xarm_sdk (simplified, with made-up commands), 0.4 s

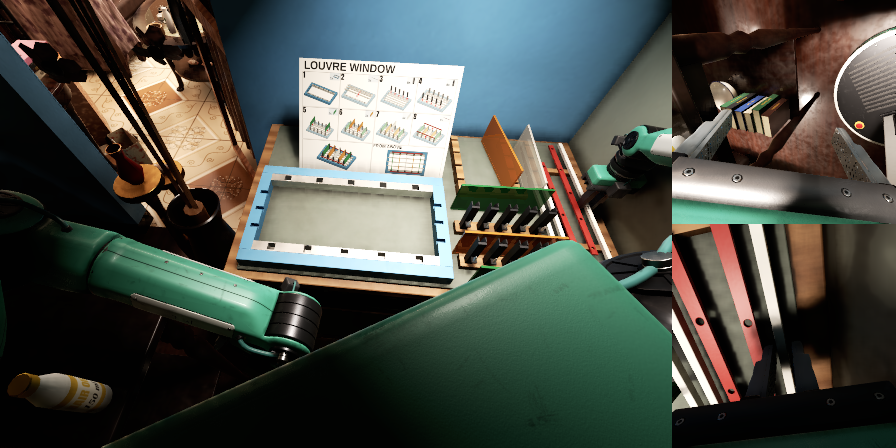R 333 -864 35, 0 0 -100, -49 -87 -1, 18. L 298 65 90, 16 46 -87, -66 -61 -44, 110. Base. Head -24 56. Camera 120 -33 712, 52 -22 -83, -40 -92 0
right.set_servo_cartesian([333.2, -863.7, 35.0, -179.7, -0.1, -29.4])
right.set_gripper_position(140)
left.set_servo_cartesian([298.3, 64.6, 90.2, -153.2, 11.6, -41.3])
left.set_gripper_position(850)
base.move(0.0, 0.0, 0.0)
head.move(-23.6, 55.5)

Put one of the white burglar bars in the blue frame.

right.set_servo_cartesian([332.6, -863.3, 26.5, -179.8, -0.2, -29.4])
left.set_servo_cartesian([297.9, 64.8, 90.4, -153.2, 11.5, -41.3])
head.move(-23.6, 55.4)
